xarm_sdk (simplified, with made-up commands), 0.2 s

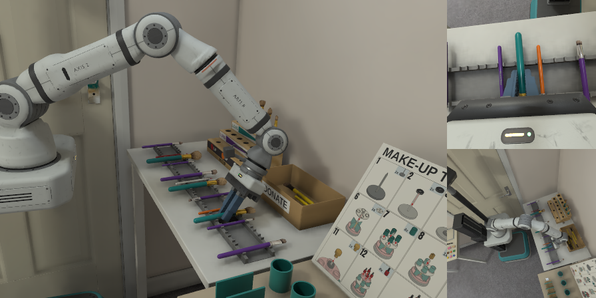R 542 -241 24, -54 -8 -84, -12 99 -1, 12. Camera 259 -1057 522, 29 89 -35, 95 -30 4
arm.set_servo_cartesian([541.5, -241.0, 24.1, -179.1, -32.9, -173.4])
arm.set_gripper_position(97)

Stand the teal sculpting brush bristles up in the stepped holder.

arm.set_servo_cartesian([542.3, -240.2, 44.8, -179.1, -32.9, -173.5])
arm.set_gripper_position(1)
